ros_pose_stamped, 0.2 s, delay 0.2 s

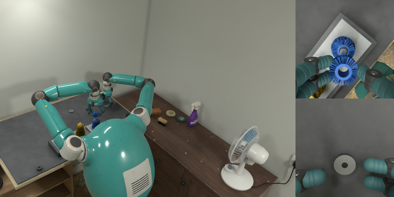R 517 -314 36, 0 0 -100, 100 -7 0, 43, tips 0 -31 130, 12 30 131, -12 30 131. L 305 -74 183, 10 -15 -98, -82 -58 1, 28, tips 0 23 145, 12 -22 147, -12 -22 146. Base. Camera -915 769 1323, 57 -61 -56, -67 -73 11
right_pose: {position: {x: 0.5170, y: -0.3138, z: 0.0356}, orientation: {x: -0.731, y: -0.683, z: 0.001, w: 0.001}}
right_gripper: {position: 0.0430}
right_thumb: {thumb_x: 0.0000, thumb_y: -0.0305, thumb_z: 0.1298}
right_index: {index_x: 0.0115, index_y: 0.0296, index_z: 0.1310}
right_middle: {middle_x: -0.0115, middle_y: 0.0296, middle_z: 0.1309}
left_pose: {position: {x: 0.3052, y: -0.0737, z: 0.1831}, orientation: {x: 0.885, y: -0.457, z: 0.077, w: 0.044}}
left_gripper: {position: 0.0280}
left_thumb: {thumb_x: 0.0000, thumb_y: 0.0227, thumb_z: 0.1451}
left_index: {index_x: 0.0115, index_y: -0.0222, index_z: 0.1465}
left_middle: {middle_x: -0.0115, middle_y: -0.0225, middle_z: 0.1461}
base: {forward: 0.0000, left: 0.0000, turn_left: 0.000}

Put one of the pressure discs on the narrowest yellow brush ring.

right_pose: {position: {x: 0.5157, y: -0.3149, z: 0.0083}, orientation: {x: -0.731, y: -0.682, z: 0.000, w: 0.001}}
right_gripper: {position: 0.0196}
right_thumb: {thumb_x: 0.0000, thumb_y: -0.0175, thumb_z: 0.1297}
right_index: {index_x: 0.0115, index_y: 0.0173, index_z: 0.1310}
right_middle: {middle_x: -0.0115, middle_y: 0.0173, middle_z: 0.1309}
left_pose: {position: {x: 0.3155, y: -0.0871, z: 0.1608}, orientation: {x: 0.885, y: -0.457, z: 0.077, w: 0.044}}
left_gripper: {position: 0.0135}
left_thumb: {thumb_x: 0.0000, thumb_y: 0.0138, thumb_z: 0.1421}
left_index: {index_x: 0.0115, index_y: -0.0148, index_z: 0.1446}
left_middle: {middle_x: -0.0115, middle_y: -0.0150, middle_z: 0.1441}
base: {forward: 0.0000, left: 0.0002, turn_left: 0.000}
